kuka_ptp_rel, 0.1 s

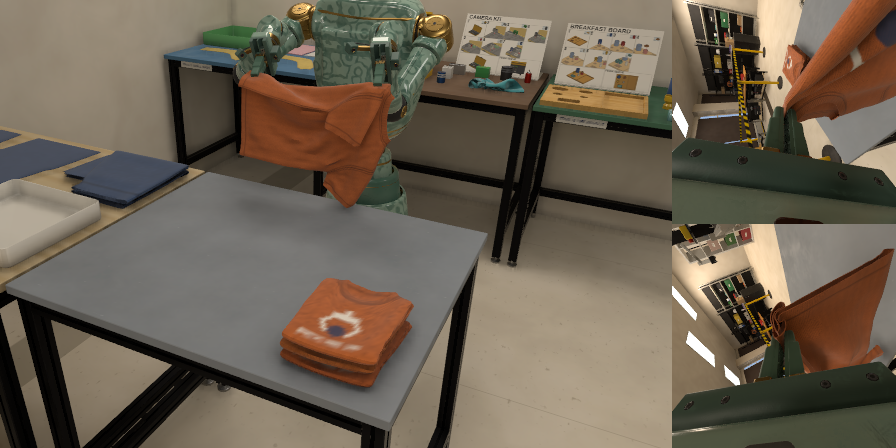R joints 69 15 -40 99 44 -87 -26, 683 -67 313, 89 27 -38, -40 1 -92, 4. L joints 59 -10 5 102 7 -98 -65, 684 277 333, 89 26 -38, -39 0 -92, 4. Torso joints 281. Base. Camera 2030 778 686, -81 -36 -45, -42 91 3

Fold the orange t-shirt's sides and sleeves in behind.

R: PTP_REL {A1 0.76, A2 -0.20, A3 0.32, A4 -0.27, A5 0.89, A6 -0.75, A7 0.10}
R: GRIP(3.4)
L: PTP_REL {A1 0.75, A2 -0.17, A3 0.12, A4 -0.28, A5 0.02, A6 -0.72, A7 -0.05}
L: GRIP(0.0)
